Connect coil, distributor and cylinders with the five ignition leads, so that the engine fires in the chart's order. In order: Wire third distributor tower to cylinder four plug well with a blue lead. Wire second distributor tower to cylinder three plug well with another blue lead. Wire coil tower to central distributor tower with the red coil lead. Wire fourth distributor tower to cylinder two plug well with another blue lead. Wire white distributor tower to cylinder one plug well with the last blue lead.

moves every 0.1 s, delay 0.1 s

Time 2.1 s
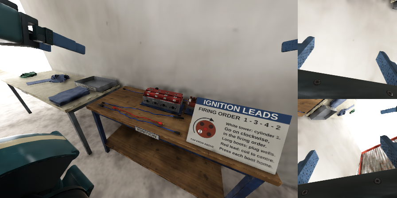C529 R564497298420528553441471425110e622545232 L445503324527534590405497529110e377538269 E532529

R500481500e501481499 L500482500e500481499
R500487500e501486498 L500487500e499486498
R500493500e501493498 L500492500
R500498500
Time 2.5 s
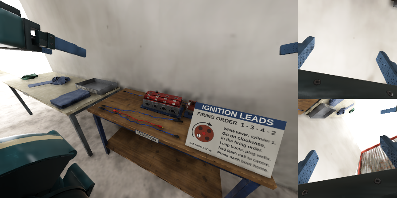C529 R564499298420528553441471425110e623547231 L445505324527534590404497529110e377540269 E532529

hold
hold
hold
hold
B502502500
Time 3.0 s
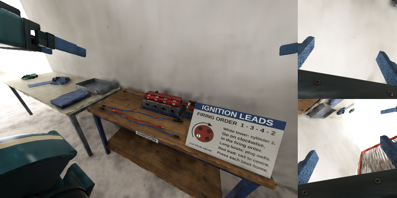C529 R564498298420528553441471425110e623546231 L445505324527534590404496529110e377539269 E532529

L500500500 B507506501
B512512502
B516516503
B521520504
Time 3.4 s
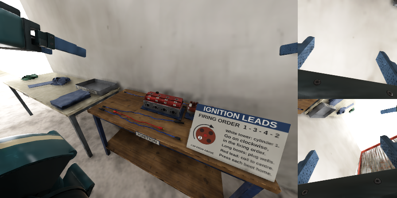C529 R564498298420528553441471425110e623546231 L445505324527534590404496529110e377539269 E532529

B525524505
B528528505
B531531505
B534534506
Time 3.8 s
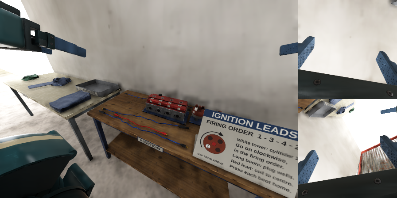C529 R564498298420528553441471425110e623546231 L445505324527534590404496529110e377539269 E532529

B536536507
B538537507
B539538507
B539538507
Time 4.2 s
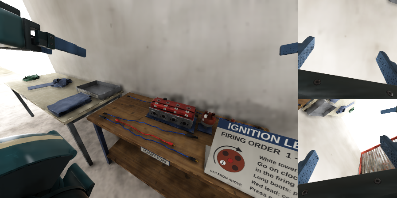C529 R564498298420528553441471425110e623546231 L445505324527534590404496529110e377539269 E532529

B539538507
B538537507
B536536507
B534534506
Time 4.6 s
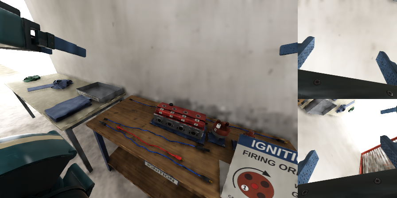C529 R564498298420528553441471425110e623546231 L445505324527534590404497529110e377539268 E532529

B532532506
B529528505
B525525505
B522521504
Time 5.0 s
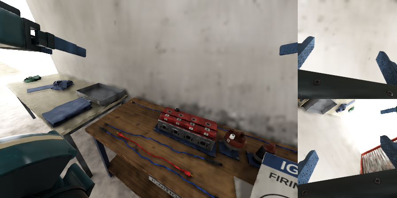C529 R564498298420528553441471425110e623546231 L445505324527534590405497529110e377539268 E532529

B517517503
B513512502
B508508501
hold
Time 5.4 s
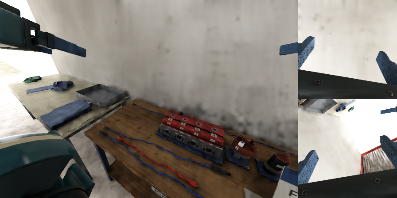C529 R564498298420528553441471425110e623546231 L445505324527534590405497529110e377539268 E532529

hold
hold
hold
hold
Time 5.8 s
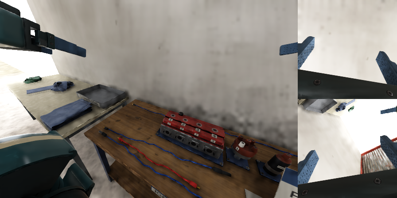C529 R564498298420528553441471425110e623546231 L445505324527534590405496529110e377539269 E532529

hold
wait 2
E491505
E468519
E436537
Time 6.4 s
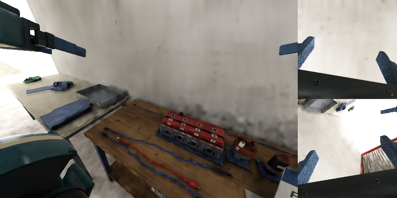C529 R563498299419528551442471424110e623546233 L443504323525534591404496528110e377539267 E531530

E410552
E401558
E414551
E443533
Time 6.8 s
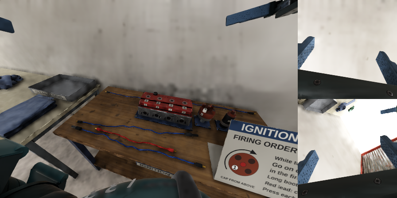C540 R538494316407528525467471410110e615542271 L417500303497534594400496498110e370535229 E514540

hold
hold
hold
hold
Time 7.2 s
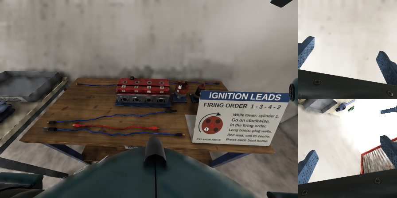C546 R520491323404528506486471405110e604539294 L404498286478534591403497478110e373533205 E502547

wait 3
L498499503500500499500
L493498510499499497500
L487498520499497493500e495493515
L479499532498495490500e491492527
